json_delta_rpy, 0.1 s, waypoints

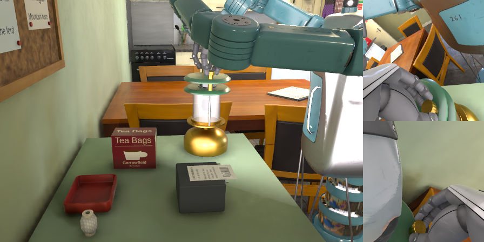R 488 -81 285, -1 0 -100, 96 -29 -1, 19, tips 15 30 124, 24 64 125, 7 64 125. L 450 29 286, 0 1 -100, 52 85 1, 20, tips 15 -29 124, 24 -64 126, 7 -64 126. Base. Camera 312 959 441, 23 -92 -32, -97 -24 0

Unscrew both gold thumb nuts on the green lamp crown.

{"right": {"position": {"x": 0.2, "y": 0.3, "z": 0.4}, "rotation": {"roll": 0.4, "pitch": -0.1, "yaw": 30.7}, "grip": 0.03, "thumb": {"thumb_x": 0.8, "thumb_y": 15.6, "thumb_z": -4.8}, "index": {"index_x": -0.8, "index_y": -6.4, "index_z": -1.5}, "middle": {"middle_x": -1.0, "middle_y": -5.9, "middle_z": -2.2}}, "left": {"position": {"x": 0.0, "y": -0.2, "z": -0.8}, "rotation": {"roll": 0.1, "pitch": -0.1, "yaw": 30.4}, "grip": 0.03, "thumb": {"thumb_x": 2.0, "thumb_y": -15.7, "thumb_z": -4.5}, "index": {"index_x": -1.2, "index_y": 7.1, "index_z": -2.4}, "middle": {"middle_x": -1.0, "middle_y": 6.6, "middle_z": -3.1}}, "base": {"forward": -0.1, "left": 0.1, "turn_left": 0.0}}
